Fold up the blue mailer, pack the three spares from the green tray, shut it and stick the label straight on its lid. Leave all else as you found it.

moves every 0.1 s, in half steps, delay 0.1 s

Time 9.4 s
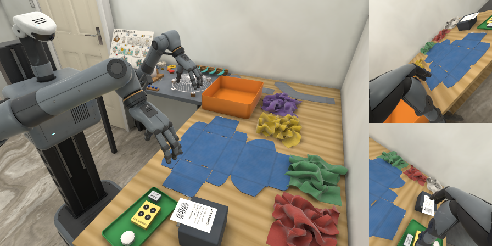C534 R480602379500600500577500436096t517487622i529606624m506607625r482607621e381570355 L500613507500600499423501564096t517513622i529394623m506393625r482393621e429625560

hold
R500496500 L500496500
R500488500e500488500 L500488500e500488500
R500476500e500476500 L500476500e498476501
R499466498e500466500 L498466501e498466501
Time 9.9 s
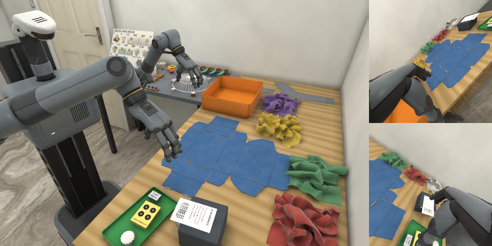C534 R480600379500600500577500436096t517487622i529606624m506607625r482607621e381569356 L501611507500600499423501564096t517513622i529394623m506393625r482393621e429624560

R497456499e500460500 L498456501e503460501
R498450501e501456502 L500450500e506456499
R500454500e501456502 L500454500e504456498
R500458500e500458500 L500456500e500458500
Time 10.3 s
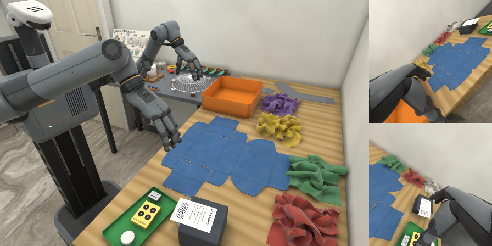C534 R480590379501600500577500436096t517487622i529606624m506607625r482607621e381560356 L501601507500600499423501564096t517513622i529394623m506393625r482393621e430616560

R500458500e500458500 L499458498e500458500
R500458500e500458500 L499458498e500458500
R500458500e500458500 L500458500e500458500
R500458500e500458500 L500458500e500458500
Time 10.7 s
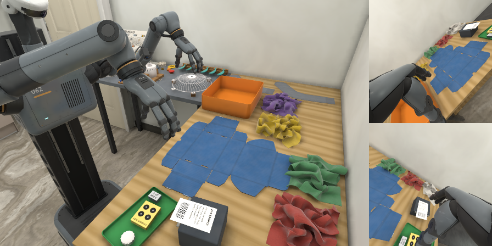C534 R480581379500600500577500436096t517487622i529606624m506607625r482607621e381551356 L500592507500600499423501564096t517513622i529394623m506393625r482393621e430606560

R500458500e500458500 L500458500e500458500
R500458500e500458500 L500458500e500458500
R498458501e500458500 L500458500e498458501
R498462501e499460498 L498460501e498460501
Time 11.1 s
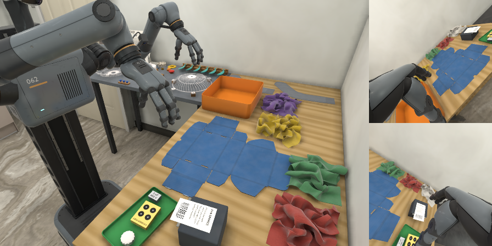C534 R480572379500600500577500436096t517487622i529606624m506607625r482607621e381542356 L501583507500600499423501564096t517513622i529394623m506393625r482393621e430597560

R500460500e500460500 L498460501e498460501
R499460498e500462500 L500462500e500462500
R500460500e500462500 L500462500e502462499
R500462500e500462500 L500462500e500462500
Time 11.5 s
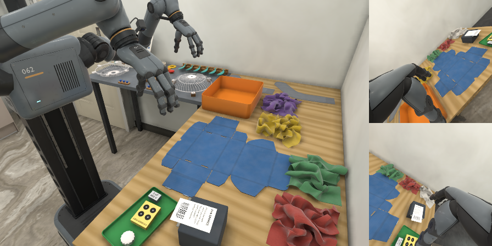C534 R480563379500600500577500436096t517487622i529606624m506607625r482607621e381533356 L501574507500600499423501564096t517513622i529394623m506393625r482393621e430588560

R500466500e499464498 L499466498e497464499
R500476500e498466496 L499474498e493468499
R500486500 L500486500e494480501
R499496498
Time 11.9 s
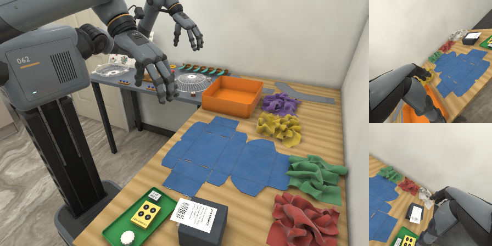C534 R480557379500600500577500436096t517487622i529606624m506607625r482607621e381525356 L500568507500600499423501564096t517513622i529394623m506393625r482393621e429580560

hold
hold
hold
hold
Lt505497501i500498499
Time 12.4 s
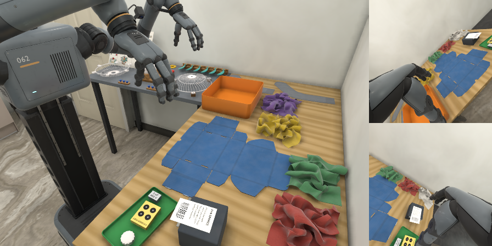C534 R480557379500600500577500436096t517487622i529606624m506607625r482607621e381524355 L501568507500600499423501564096t517513622i529394623m506393625r482393621e429580560

Lt534477502i501491496m500492499r500497499
R500500500 Lt557447490i503475485m500480496r499488495
Lt554420470i504466476m500465486r498476488
Lt518410454i503472477m500468484r497473484
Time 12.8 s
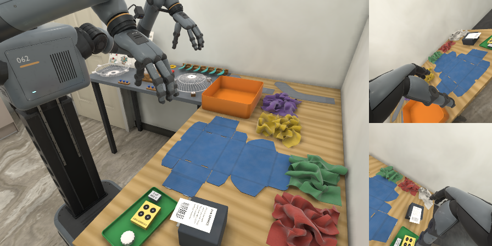C534 R480556379500600500577500436096t517487622i529606624m506607625r482607621e381524355 L501568507500600499423501564086t562482621i531380617m506379623r481386618e429580560

Lt489431460m500479486r497476482
Lm500490491
Lt489489495i500500499m500497497r499493493
Lt494502506i500502502m500523514r501507506
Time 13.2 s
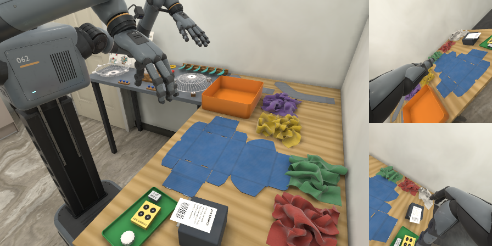C534 R480557379500600500577500436096t517487622i529606624m506607625r482607621e381524355 L501568507500600499423501564028t565401575i533361601m506351606r478358600e429580560

Lt491511514i498515512m500579515r505548522
Lt482516516i498522515m500605477r509594502
Lt476517512i498517511m500580443r508594456
Lt481512507i499510505m500534445r504557440
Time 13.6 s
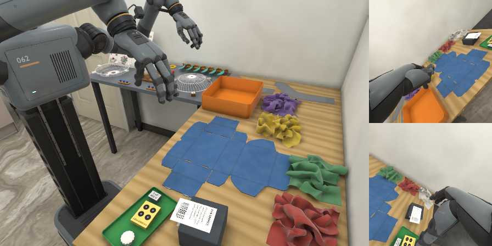C534 R480557379500600500577500436096t517487622i529606624m506607625r482607621e381524355 L501568507500600499423501564000t552412590i530381618m506445608r485429616e429580560

Lt489507502i500502501
Lt495504501i500502500m500500493
Li500501500r500499496
R500500500 Li500499499
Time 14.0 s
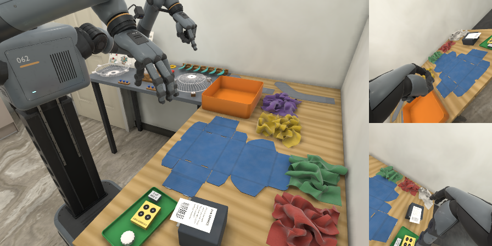C534 R480557379500600500577500436096t517487622i529606624m506607625r482607621e381524355 L501568507500600499423501564000t536422594i529391622m506460566r487463561e429580560

R501506506504500498500 Li500497498m500500499r500500499
R504518516511498496500 Li500496498
R510530526519496494500
R512540539527496492500e501528490
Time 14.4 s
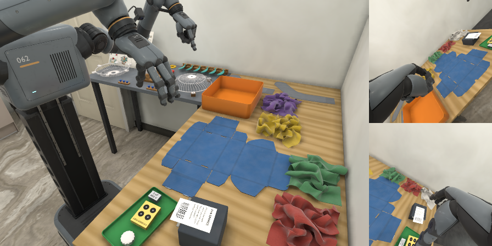C534 R481559381502600506577502437096t517487622i529606623m506607625r482607621e381526355 L501568507500600499423501564000t535423595i529393623m506460565r487462559e429580560

R513548552536498492500e500534488
R512552564545500491500e500544487
R510552577555502488500e492556481
R507548583566504487500e492566481
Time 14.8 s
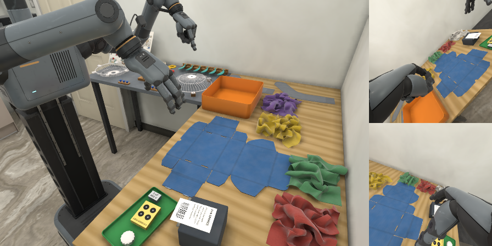C534 R484570395509593535579515440096t517487622i529606623m506607625r482607621e381533352 L501568507500600499423501564000t535423595i529393623m506460565r487462559e429580560

R504538587576508488500e488572482
R500528589587514492500e484578484
R498512583593520495500e479584486
R495496571602526499500e471592489
